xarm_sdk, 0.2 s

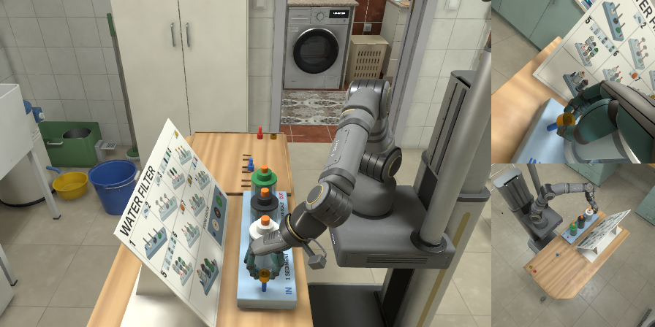R 382 374 87, 0 0 -100, 98 -19 0, 17, tips 13 25 105, 20 54 105, 5 54 106. Base. Camera 408 883 684, 2 -84 -55, -100 -2 0
arm.set_servo_cartesian([382.2, 374.1, 86.8, 180.0, 0.1, 79.2])
arm.set_gripper_position(177)
arm.move_thumb(12.9, 24.6, 104.7)
arm.move_index(19.7, 54.4, 105.2)
arm.move_middle(4.8, 53.6, 105.6)
base.move(0.0, 0.0, 0.0)

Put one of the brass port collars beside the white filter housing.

arm.set_servo_cartesian([381.8, 374.6, 84.7, 179.1, 2.1, 79.2])
arm.set_gripper_position(13)
arm.move_thumb(13.1, 34.1, 102.4)
arm.move_index(19.1, 49.6, 104.2)
arm.move_middle(4.9, 48.9, 104.2)
base.move(0.0, -0.1, 0.0)
